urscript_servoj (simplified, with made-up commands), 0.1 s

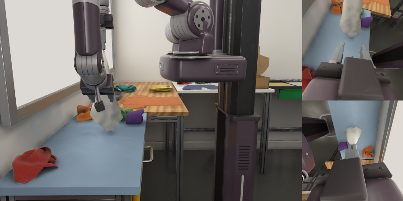R joints -18 1 26 100 9 53 -83, 383 -53 1156, -2 13 -99, 100 8 -1, 2. L joints 27 58 -6 128 -114 -56 0, 352 145 983, 3 -83 -55, -100 -4 0, 50. Torso joints 801. Base. Camera 183 993 1136, 0 -98 -19, -100 0 -1
right: servoj([-0.3122, 0.0101, 0.4495, 1.7425, 0.1654, 0.9213, -1.4408])
right: rq_move(251)
left: servoj([0.4625, 1.0097, -0.1002, 2.2286, -1.9961, -0.9840, 0.0058])
left: rq_move(119)
set_torso([0.801])
set_base([0.000, 0.000, 0.0000])

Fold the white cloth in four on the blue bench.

right: rq_move(248)
set_base([0.000, 0.000, -0.0002])
